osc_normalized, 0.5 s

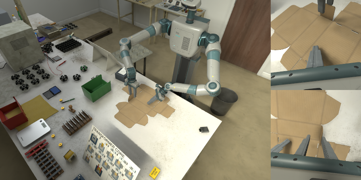R 672 -118 859, 1 5 -100, 0 -100 -5, 44. L 613 26 799, 46 -44 -77, -71 -71 -2, 0. Base. Camera 1480 621 2015, -53 -47 -71, -65 76 -1

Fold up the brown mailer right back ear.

[0.005, 0.211, -0.247, -0.003, 0.004, -0.006, 0.37, 0.006, 0.002, -0.005, 0.000, 0.000, 0.000, 1.00, 0.000, 0.002, 0.001]
